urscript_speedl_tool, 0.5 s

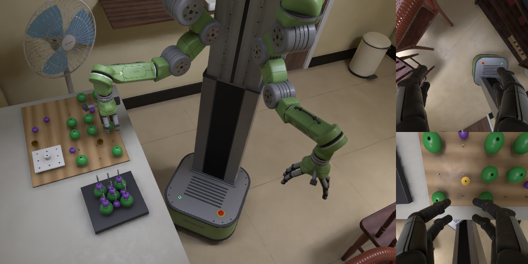R -276 1053 969, 0 100 0, -43 0 90, 40, tips 18 -28 147, 18 28 147, -18 28 147, -18 -28 146. L 467 1005 688, 0 100 0, -93 0 37, 126, tips 18 74 147, 18 -74 147, -18 -74 147, -18 74 147. Base. Camera 1993, 6 74 67, 100 -8 0

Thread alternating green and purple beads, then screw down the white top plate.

speedl(in_tool([-0.002, 0.035, 0.016, 0.01, 0.00, 0.06]), a=5) # right
rq_move(174) # right
set_thumb([0.000, 0.000, 0.000]) # right
set_index([0.000, 0.000, 0.000]) # right
set_middle([0.000, 0.000, 0.000]) # right
set_ring([0.000, 0.000, 0.000]) # right
speedl(in_tool([0.000, 0.000, 0.000, 0.00, 0.00, 0.00]), a=5) # left
rq_move(0) # left
set_thumb([0.000, 0.000, 0.000]) # left
set_index([0.000, 0.000, 0.000]) # left
set_middle([0.000, 0.000, 0.000]) # left
set_ring([0.000, 0.000, 0.000]) # left
set_base([0.000, 0.000, 0.000])
